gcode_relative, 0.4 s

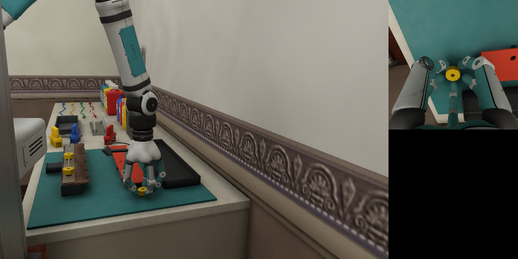R 338 -311 33, 0 1 -100, 66 -75 -1, 41, tips 0 -28 147, 28 -9 146, 17 23 146, -17 23 147, -27 -9 147. Camera -502 -309 411, 96 -17 -23, -17 -99 3

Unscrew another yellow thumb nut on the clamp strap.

G91 G1 X24.0 Y28.0 Z59.1 A-2.2 B-5.7 C-11.3 S40.8
